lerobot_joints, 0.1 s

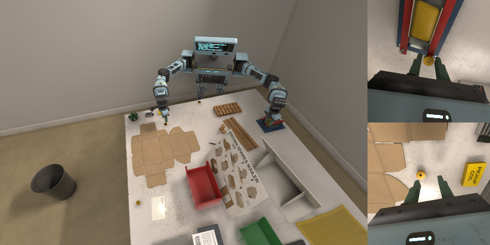R joints 133 31 -99 49 -82 90 -112, 688 -336 54, 0 1 -100, -78 -63 0, 44. L joints 128 48 -80 56 85 -100 128, 636 468 80, 0 0 -100, 86 51 0, 32. Torso joints 265. Base. Camera 1603 19 1107, -64 -14 -75, -18 98 -3
{"right_j1.pos": 133.0, "right_j2.pos": 31.3, "right_j3.pos": -98.6, "right_j4.pos": 48.8, "right_j5.pos": -81.7, "right_j6.pos": 90.4, "right_j7.pos": -111.7, "right_grip.pos": 40, "left_j1.pos": 127.8, "left_j2.pos": 47.8, "left_j3.pos": -80.0, "left_j4.pos": 55.8, "left_j5.pos": 84.7, "left_j6.pos": -100.5, "left_j7.pos": 128.1, "left_grip.pos": 29, "t1.pos": 265.3, "forward.pos": 0.0, "left.pos": 0.0, "turn_left.pos": 0.0}

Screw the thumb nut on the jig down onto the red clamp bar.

{"right_j1.pos": 133.1, "right_j2.pos": 31.3, "right_j3.pos": -98.6, "right_j4.pos": 48.9, "right_j5.pos": -81.7, "right_j6.pos": 90.4, "right_j7.pos": -111.6, "right_grip.pos": 40, "left_j1.pos": 128.2, "left_j2.pos": 47.9, "left_j3.pos": -80.6, "left_j4.pos": 56.0, "left_j5.pos": 85.2, "left_j6.pos": -100.3, "left_j7.pos": 154.7, "left_grip.pos": 0, "t1.pos": 264.5, "forward.pos": 0.0, "left.pos": 0.0, "turn_left.pos": 0.0}
